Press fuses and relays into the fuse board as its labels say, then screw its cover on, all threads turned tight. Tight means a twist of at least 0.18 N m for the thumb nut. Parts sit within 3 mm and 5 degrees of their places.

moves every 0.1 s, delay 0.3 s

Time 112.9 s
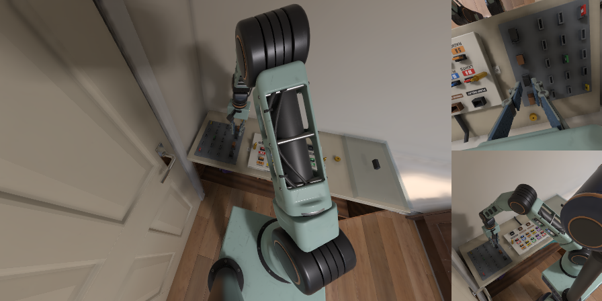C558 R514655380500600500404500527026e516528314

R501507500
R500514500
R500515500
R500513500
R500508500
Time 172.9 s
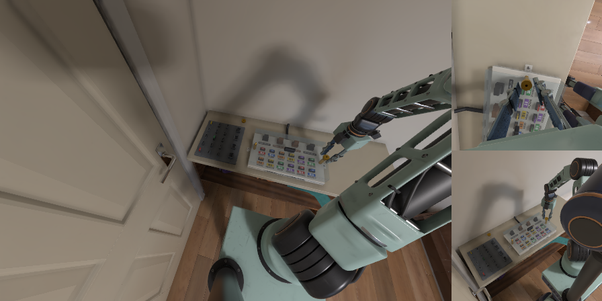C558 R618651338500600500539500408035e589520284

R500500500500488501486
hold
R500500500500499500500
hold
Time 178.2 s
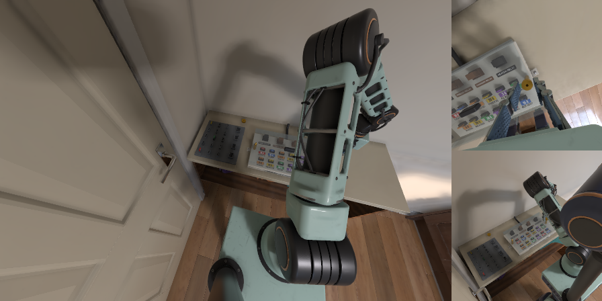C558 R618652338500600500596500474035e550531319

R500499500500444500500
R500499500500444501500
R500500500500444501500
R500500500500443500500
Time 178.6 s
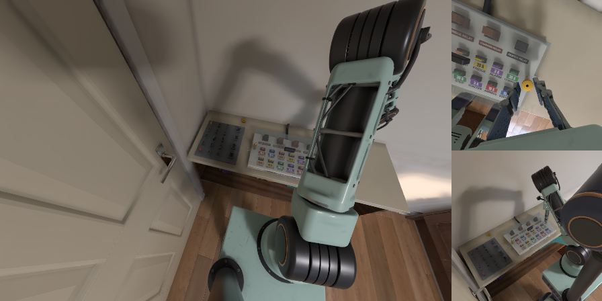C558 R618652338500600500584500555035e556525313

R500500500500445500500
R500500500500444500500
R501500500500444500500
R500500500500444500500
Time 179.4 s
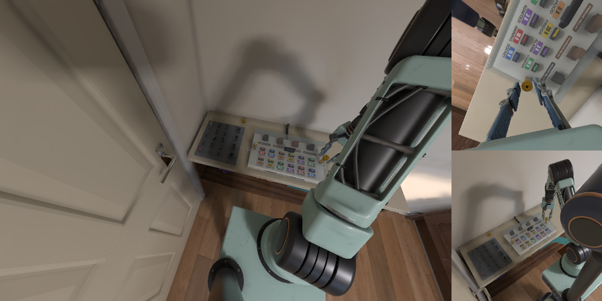C558 R618652338500600500436500577035e570520302

R500500500500443500500
R501499500501445500500
R500500500501444500500
R500500500500445500500
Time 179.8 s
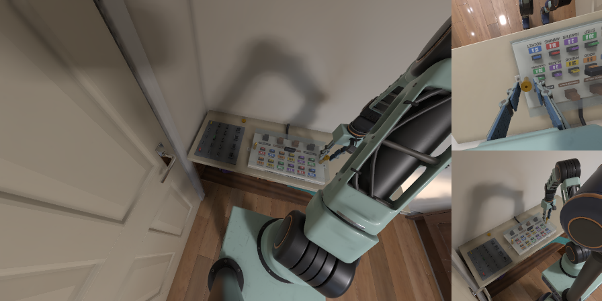C558 R618652338500600500400500503035e575519296

R500500500500443500500
R500500500500444500500
R500500500500444500500
R500500500500444500500
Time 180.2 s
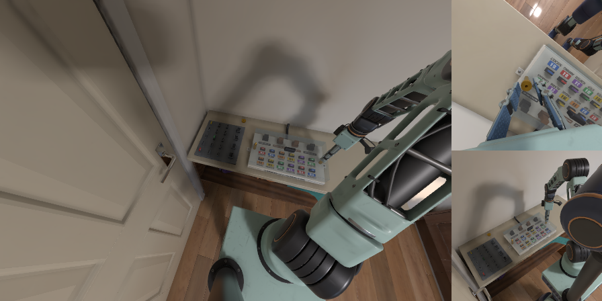C558 R618651338500600500431500428035e581518291

R500500500500444500500
R500500500500444500500e512503490
R500500500500445500500
R500500500500455500500
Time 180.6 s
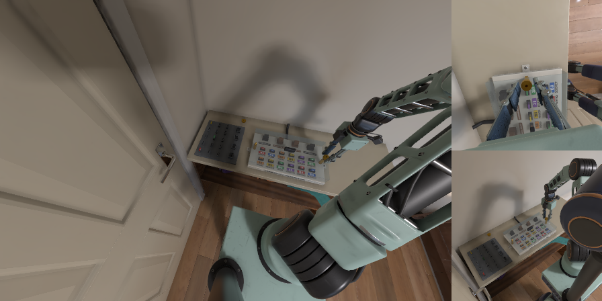C558 R618652338500600500507500400035e587520285

R500500500500466500500
R500500500500478500500
R500500500500488500486
hold
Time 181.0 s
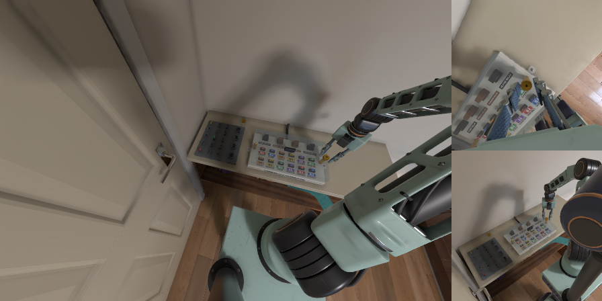C558 R618652338500600500569499428035e592521282

hold
hold
hold
hold
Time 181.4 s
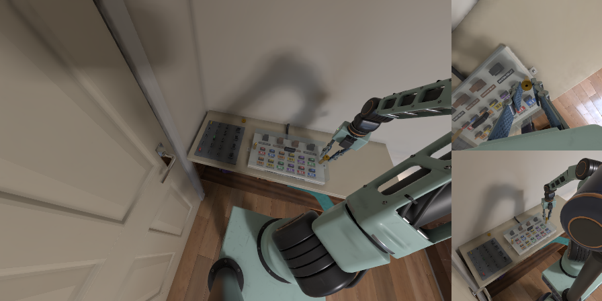C558 R618652338500600500576499435025e593521281

R500500500500513500500
R500500500500527500500
R500500500500541500500
R500501499500551500500
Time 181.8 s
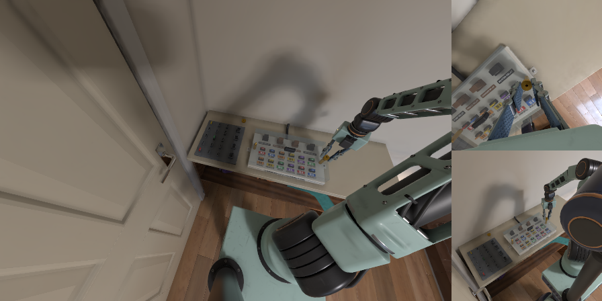C558 R618652338500600500571499430024e592521281

R500501499500556500500
R500501499500555500500
R500501499500556500500
R500501499500556500500
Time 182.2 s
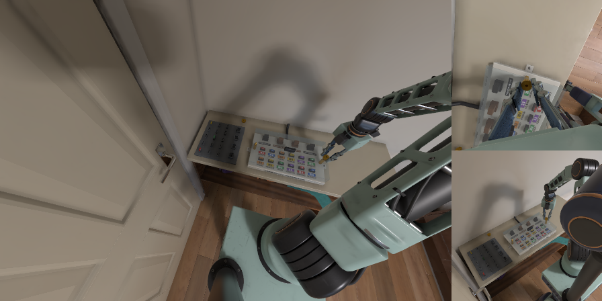C558 R618652338500600500508500400024e587519286

R500501499499555500500
R499501499499556500500
R499501499499555500500
R499501499499555501500
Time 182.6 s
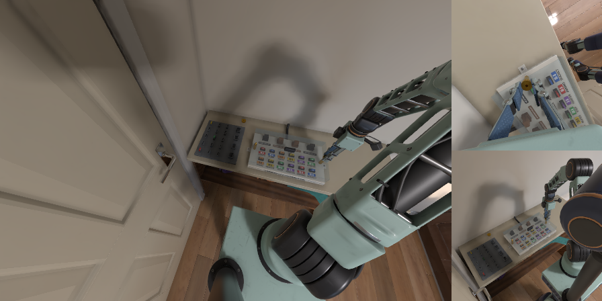C558 R618651339500600500431500427024e581519291

R499501499499555501500
R499501499499557500500e484502516
R499501499499556500500
R499501499500556500500
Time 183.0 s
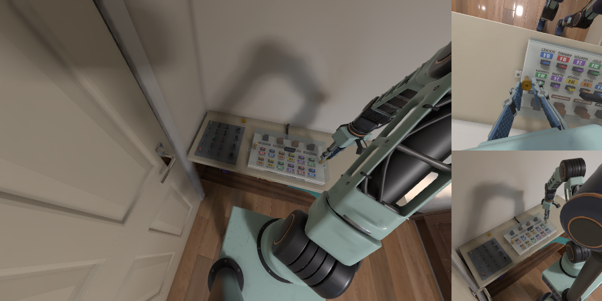C558 R618651339500600500400500503024e576519296

R499502499500557500500
R499502499499557500500
R499502499499556501500
R498502499500555501500
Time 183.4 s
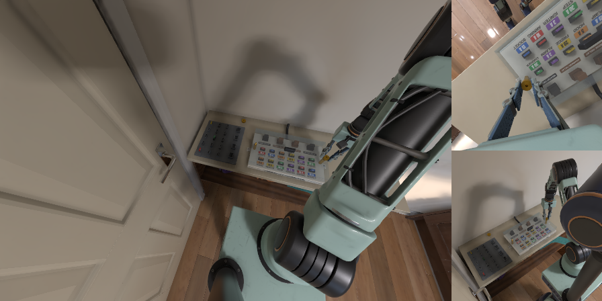C558 R619652339500600501435500576024e569520302

R498502499499555500500
R498502499499557500500
R498502499499557500500e482510516
R498502499499556500500
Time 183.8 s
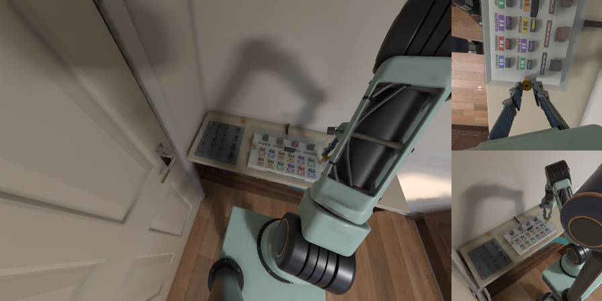C558 R619652339500600501513499599024e563522307

R498502499499555500500
R498502499500556500500
R498502499500556500500
R498502499499556500500
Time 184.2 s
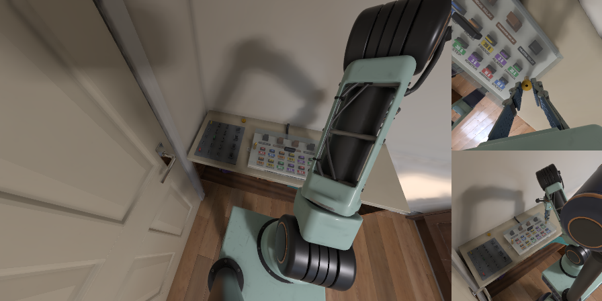C558 R619651339500600500583500555024e556525313

R498502499499555500500
R498502499499554500500
R499502499499545500500e488514513
R499502499500535500500
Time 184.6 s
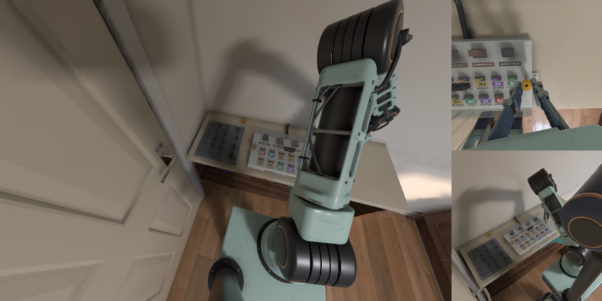C558 R619651338500600500597500474024e550530319

R499502499500522500500
R499502499499511501511
R499502499499505501500
hold
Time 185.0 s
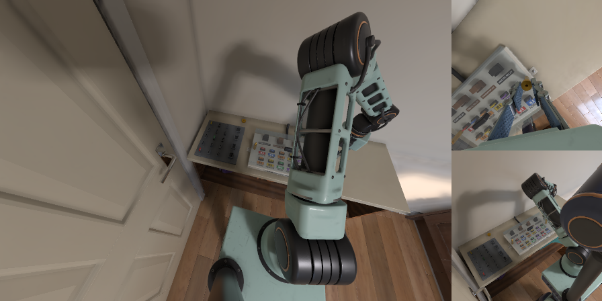C558 R619652339501600501570500429024e547534322

hold
R499500500500497500500
R500500500500487500500
R500500500500474500500
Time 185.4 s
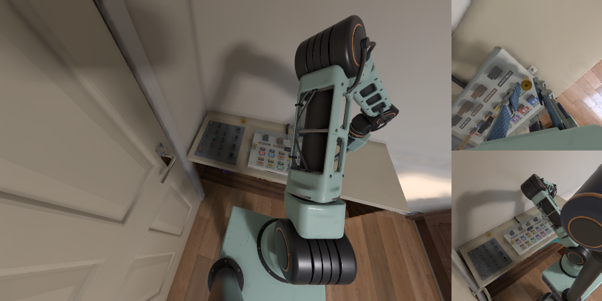C558 R618652338500600500567500426035e547535323

R500500500500459500500
R500500500500449500500e511489490
R500500500500444500500
R500500500500443501500
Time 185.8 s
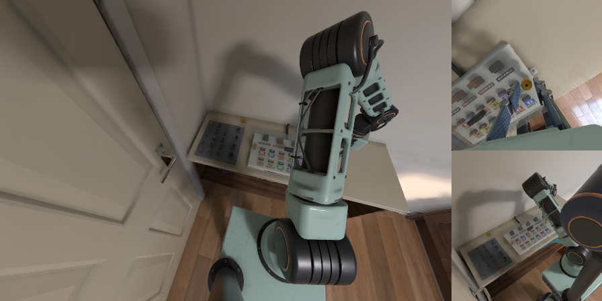C558 R618652338500600500589500455035e549532320

R500500500500444501500
R501499500500443500500
R500499500501444500500
R500500500500445500500
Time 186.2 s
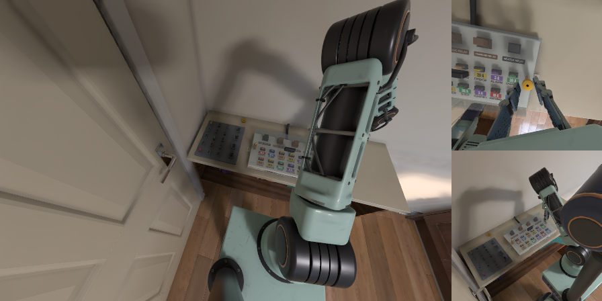C558 R618652338500600500593500536035e555527315

R500500500500444500500
R500500501500443501500
R500500500500444501500
R501500500500443500500
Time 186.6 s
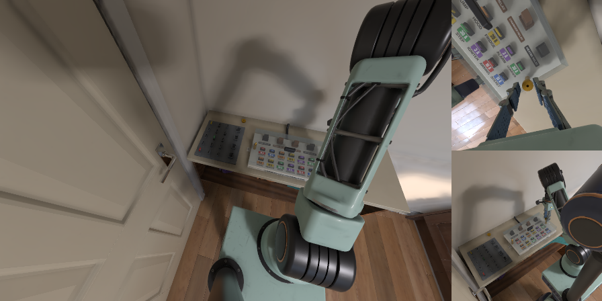C558 R618652338501600500535500594035e561523309

R500500500500444500500e512495489
R500500500500444500500
R500500500500444501500
R500500499500444501500
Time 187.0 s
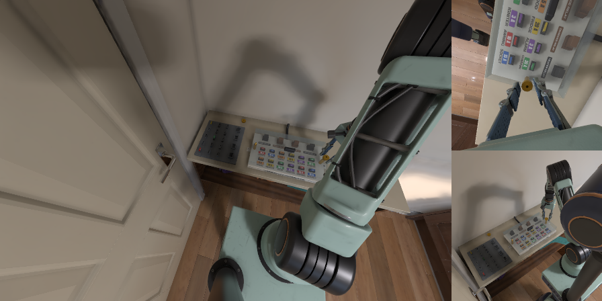C558 R618652338500600500454500589035e568520304

R500500500500445500500
R500500500500444500500
R500499500500443500500
R500499500501445500500
